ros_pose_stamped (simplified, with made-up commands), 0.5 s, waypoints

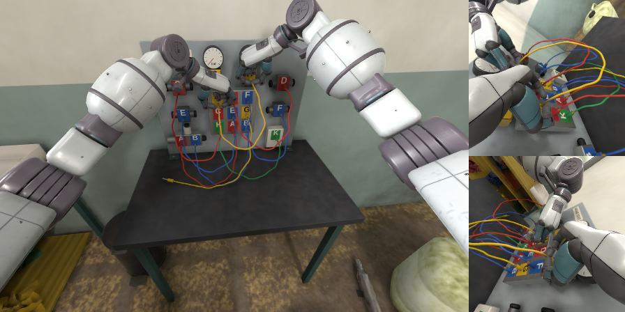R 956 -93 341, 42 8 -91, 0 100 9, 0, tips 26 47 132, 28 65 133, 9 56 78. L 935 26 264, 42 -2 -91, -15 98 -9, 10, tips 24 -37 133, 26 -80 135, 9 -55 93. Base. Head -3 38. Camera 251 -5 558, 79 -3 -61, -4 -100 0
right_pose: {position: {x: 0.9563, y: -0.0930, z: 0.3411}, orientation: {x: 0.011, y: 0.976, z: 0.044, w: 0.213}}
right_gripper: {position: 0.0000}
right_thumb: {thumb_x: 0.0264, thumb_y: 0.0467, thumb_z: 0.1318}
right_index: {index_x: 0.0280, index_y: 0.0653, index_z: 0.1335}
right_middle: {middle_x: 0.0088, middle_y: 0.0561, middle_z: 0.0780}
left_pose: {position: {x: 0.9353, y: 0.0258, z: 0.2645}, orientation: {x: -0.085, y: 0.973, z: -0.028, w: 0.211}}
left_gripper: {position: 0.0098}
left_thumb: {thumb_x: 0.0245, thumb_y: -0.0369, thumb_z: 0.1331}
left_index: {index_x: 0.0262, index_y: -0.0796, index_z: 0.1353}
left_middle: {middle_x: 0.0087, middle_y: -0.0546, middle_z: 0.0930}
base: {forward: 0.0000, left: 0.0000, turn_left: 0.000}
head: {pan: -0.044, tilt: 0.665}

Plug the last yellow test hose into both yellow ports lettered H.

right_pose: {position: {x: 0.9622, y: -0.0924, z: 0.3395}, orientation: {x: 0.013, y: 0.977, z: 0.042, w: 0.207}}
right_thumb: {thumb_x: 0.0269, thumb_y: 0.0637, thumb_z: 0.1238}
right_index: {index_x: 0.0305, index_y: 0.0523, index_z: 0.1260}
right_middle: {middle_x: 0.0088, middle_y: 0.0556, middle_z: 0.0805}
left_pose: {position: {x: 0.9323, y: 0.0267, z: 0.2665}, orientation: {x: -0.085, y: 0.974, z: -0.028, w: 0.209}}
left_gripper: {position: 0.0097}
left_thumb: {thumb_x: 0.0245, thumb_y: -0.0366, thumb_z: 0.1331}
left_index: {index_x: 0.0262, index_y: -0.0794, index_z: 0.1353}
left_middle: {middle_x: 0.0087, middle_y: -0.0550, middle_z: 0.0928}
base: {forward: 0.0001, left: 0.0000, turn_left: 0.000}
